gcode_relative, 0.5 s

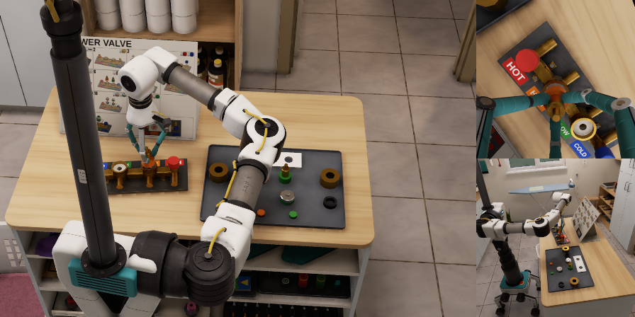R 529 99 96, 0 0 -100, -64 77 0, 18, tips 0 -15 199, 14 7 199, -14 8 199. Base. Camera -690 -415 1495, 66 14 -74, 21 -98 1

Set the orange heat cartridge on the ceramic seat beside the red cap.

G91 G1 X0.1 Y-0.4 Z-9.4 A0.0 B0.0 C0.0 S2.9
M100 (thumb) 0.0 5.0 -2.0
M100 (index) -8.0 -4.1 -4.0
M100 (middle) 7.1 -4.0 -3.1
